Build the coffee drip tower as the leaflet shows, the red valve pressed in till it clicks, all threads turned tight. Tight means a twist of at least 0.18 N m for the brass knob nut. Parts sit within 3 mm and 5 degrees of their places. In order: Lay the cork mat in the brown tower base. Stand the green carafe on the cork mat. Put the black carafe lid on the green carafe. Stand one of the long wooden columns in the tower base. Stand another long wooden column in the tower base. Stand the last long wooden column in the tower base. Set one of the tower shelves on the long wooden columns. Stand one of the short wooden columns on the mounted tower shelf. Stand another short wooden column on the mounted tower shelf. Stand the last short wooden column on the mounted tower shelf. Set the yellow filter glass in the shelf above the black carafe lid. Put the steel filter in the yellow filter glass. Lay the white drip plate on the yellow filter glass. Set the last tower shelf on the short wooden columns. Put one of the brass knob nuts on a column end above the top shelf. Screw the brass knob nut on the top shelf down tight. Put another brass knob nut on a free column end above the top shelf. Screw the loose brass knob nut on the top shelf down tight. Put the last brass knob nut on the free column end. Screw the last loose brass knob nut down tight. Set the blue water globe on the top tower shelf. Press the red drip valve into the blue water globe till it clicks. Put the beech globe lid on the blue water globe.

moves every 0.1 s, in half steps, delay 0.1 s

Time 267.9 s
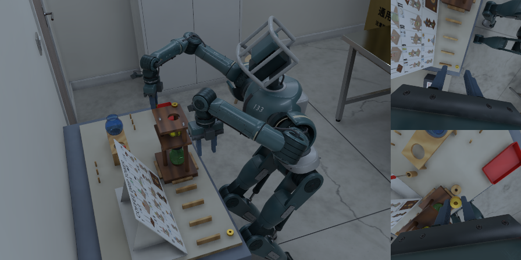C538 R442758623500600500519500598026e484711683 L499736516500600499595500532041e561705483

R514430439500476500500
R518446434500482500500
R524466426500490500500
R529480417
R532494411e504484432
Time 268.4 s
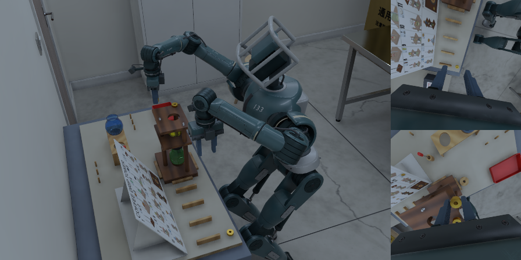C538 R447740606500600501497499600026e483703666 L499736516500600499595500532041e561705483

R530504416e505488433
R522510436e502496452
R514514459e499502472 L500500500
R507510481
hold
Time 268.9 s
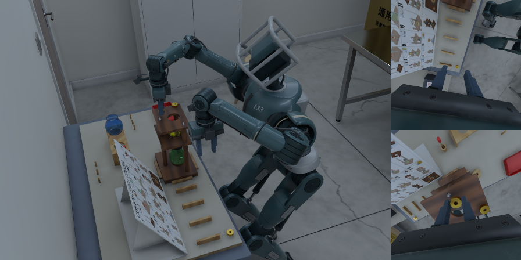C538 R454740584500600501496499600026e484701651 L499736516500600499595500532041e561705483

hold
hold
hold
R491502492
R484504485
R485506486
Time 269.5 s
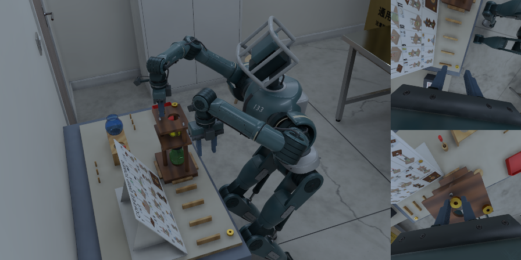C538 R454741583500600500496500600026e484702650 L499736516500600499595500532041e561705483

R491506492499500499500
R497508497
R499510499
R500510500
R500510500
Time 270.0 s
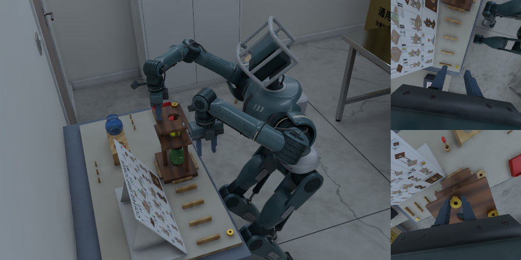C538 R452743581501600500496500600026e483703648 L499736516500600499595500532041e561705483

R500506500
hold
hold
R500504500500542500500
R500506500500586500500
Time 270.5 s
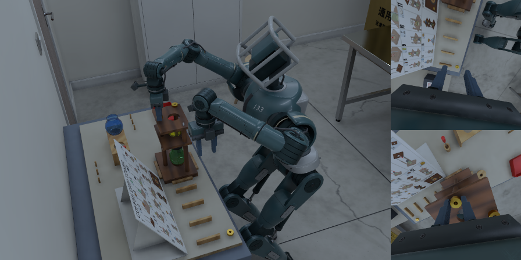C538 R452744581501600500500500600026e483703648 L499736516500600499595500532041e561705483

R500506500500602500500
R500506500500602500500
R500506500501602499500
R500506500501606499500e517480494
R499506501500606500500
